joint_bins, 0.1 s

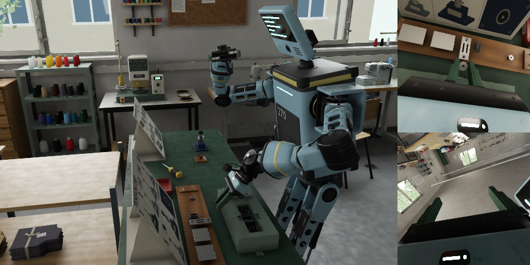R joints 76 33 -24 123 -85 51 13, 367 -47 1433, 20 98 6, -97 19 13, 110. L joints 96 66 -115 122 30 -53 -99, 467 315 946, 64 -2 -77, -2 -100 1, 20. Torso joints 512. Base. Camera 701 1368 1619, -14 -93 -34, -99 16 -2

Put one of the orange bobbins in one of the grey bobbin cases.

128 128 128 128 128 128 128 254 127 142 127 135 125 129 126 34 128 128 128 128
